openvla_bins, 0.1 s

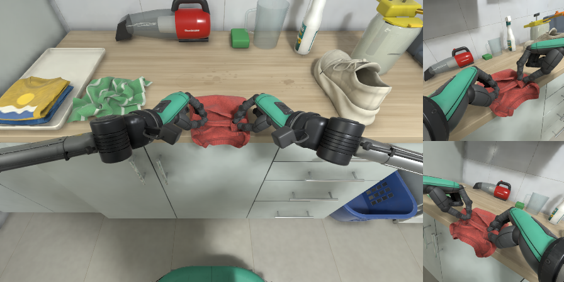R 72 -44 497, -52 28 81, -20 -96 21, 0, tips 16 42 123, 24 55 125, 6 55 124, -10 43 56, -22 42 51. L -26 -48 498, 52 28 80, -19 96 -22, 0, tips 17 -45 122, 23 -53 124, 6 -55 124, -11 -43 56, -22 -42 51. Base. Head 0 46. Camera 1291, 0 -60 -80

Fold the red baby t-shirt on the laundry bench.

128 128 128 128 128 128 0 128 128 128 128 128 128 128 128 128 128 128 128 128 128 128 128 128 128 128 128 128 1 128 128 128 128 128 128 128 128 128 128 128 128 128 128 128 128 128 128 128 128
